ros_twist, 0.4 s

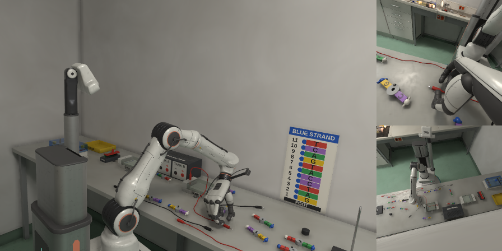R 492 -190 20, 1 -36 -93, -100 0 -1, 12, tips 24 43 155, 25 91 157, 9 62 105, -14 57 94, -30 56 85. Base. Camera -521 -884 720, 71 68 -21, 70 -71 7

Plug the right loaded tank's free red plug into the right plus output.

twist: {linear: {x: 0.000, y: -0.007, z: -0.037}, angular: {x: 0.00, y: 0.01, z: -0.02}}
gripper: {position: 0.012}
thumb: {thumb_x: 0.000, thumb_y: 0.000, thumb_z: 0.000}
index: {index_x: 0.000, index_y: 0.000, index_z: 0.000}
middle: {middle_x: 0.000, middle_y: 0.000, middle_z: 0.000}
ring: {ring_x: 0.000, ring_y: 0.000, ring_z: 0.000}
little: {little_x: 0.000, little_y: 0.000, little_z: 0.000}
cmd_vel: {linear: {x: 0.000, y: 0.000}, angular: {z: 0.000}}
